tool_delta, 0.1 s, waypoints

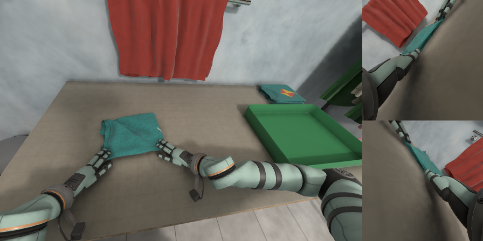R 32 473 258, -24 95 21, -70 -32 64, 25, tips 47 87 62, 22 121 81, 3 130 85. L -197 474 185, 5 95 31, -15 31 -94, 25, tips 47 -87 62, 22 -121 81, 4 -129 84. Base. Head -21 24. Camera 1162, 9 70 71, 99 -13 0

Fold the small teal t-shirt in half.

R499498504503500500485t500500500i500495505m500491510 L500501502497500501485t501500501i500505505m500505505 B500500500 E500501
